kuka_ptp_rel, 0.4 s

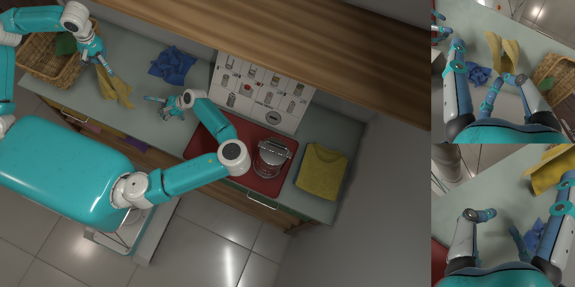R joints 89 73 -88 114 133 -48 29, 403 -151 141, -11 65 -75, 98 17 0, 34, tips 0 -24 123, 96 0 108, 0 24 123, -90 0 114. L joints 118 43 -70 88 -60 104 -129, 405 76 350, -1 0 -100, -91 42 1, 0, tips 0 5 123, 79 0 121, 0 -7 123, -75 0 122. Torso joints 381. Base. Camera -44 -583 1330, 31 14 -94, 40 -92 0

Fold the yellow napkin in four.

R: PTP_REL {A1 -6.36, A2 -1.01, A3 4.07, A4 -1.26, A5 6.27, A6 1.34, A7 -7.77}
R: GRIP(34.5)
L: PTP_REL {A1 -0.95, A2 -0.31, A3 1.89, A4 -0.34, A5 -0.82, A6 1.47, A7 -8.80}
L: GRIP(0.1)
